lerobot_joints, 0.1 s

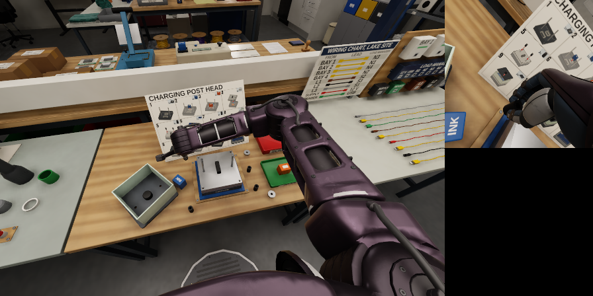R joints 83 16 -107 98 42 -69 90, 519 44 130, -1 -1 -100, 99 13 -1, 9, tips 13 27 104, 21 48 106, 6 49 106, -8 34 48, -18 34 43. Torso joints 723. Base. Head -13 52. Camera 126 -18 638, 61 -14 -78, -22 -98 0
{"j1.pos": 83.3, "j2.pos": 16.4, "j3.pos": -106.6, "j4.pos": 98.4, "j5.pos": 41.8, "j6.pos": -68.7, "j7.pos": 90.0, "grip.pos": 11, "thumb_x.pos": 12.9, "thumb_y.pos": 26.6, "thumb_z.pos": 104.2, "index_x.pos": 20.5, "index_y.pos": 47.7, "index_z.pos": 105.6, "middle_x.pos": 5.7, "middle_y.pos": 49.2, "middle_z.pos": 105.5, "ring_x.pos": -7.9, "ring_y.pos": 34.4, "ring_z.pos": 47.8, "little_x.pos": -17.9, "little_y.pos": 34.2, "little_z.pos": 43.2, "t1.pos": 723.2, "forward.pos": 0.0, "left.pos": 0.0, "turn_left.pos": 0.0, "pan.pos": -12.7, "tilt.pos": 51.5}

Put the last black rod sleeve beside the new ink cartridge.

{"j1.pos": 76.1, "j2.pos": 10.8, "j3.pos": -107.2, "j4.pos": 87.1, "j5.pos": 36.5, "j6.pos": -66.9, "j7.pos": 93.2, "grip.pos": 0, "thumb_x.pos": 13.9, "thumb_y.pos": 41.5, "thumb_z.pos": 99.3, "index_x.pos": 18.6, "index_y.pos": 40.0, "index_z.pos": 102.8, "middle_x.pos": 5.1, "middle_y.pos": 41.2, "middle_z.pos": 101.6, "ring_x.pos": -8.9, "ring_y.pos": 35.4, "ring_z.pos": 46.8, "little_x.pos": -17.9, "little_y.pos": 35.2, "little_z.pos": 42.2, "t1.pos": 723.6, "forward.pos": 0.1, "left.pos": -0.1, "turn_left.pos": 0.0, "pan.pos": -12.6, "tilt.pos": 51.5}
